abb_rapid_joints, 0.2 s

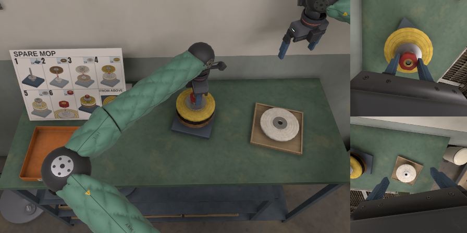R joints 132 51 -110 102 -63 98 -132, 716 -302 311, 0 0 -100, 0 -100 0, 110. L joints 109 32 -96 101 107 -91 -34, 751 47 167, 0 0 -100, -98 22 0, 46. Torso joints 453. Camera 195 330 1007, 50 -18 -85, -35 -94 -1
T_ROB_R: MoveAbsJ [132.1,51.3,-110.1,102.0,-62.8,98.1,-132.0], vmax, fine, tool0;
T_ROB_R: g_MoveTo 110.0;
T_ROB_L: MoveAbsJ [109.5,32.4,-95.6,101.3,106.6,-91.0,-34.3], vmax, fine, tool0;
T_ROB_L: g_MoveTo 45.6;
Set_torso [453.2];

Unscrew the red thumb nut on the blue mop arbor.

T_ROB_R: MoveAbsJ [132.2,51.3,-110.1,102.1,-62.8,98.1,-131.9], vmax, fine, tool0;
T_ROB_L: MoveAbsJ [111.8,32.4,-98.2,101.5,107.9,-89.9,-5.3], vmax, fine, tool0;
T_ROB_L: g_MoveTo 35.6;
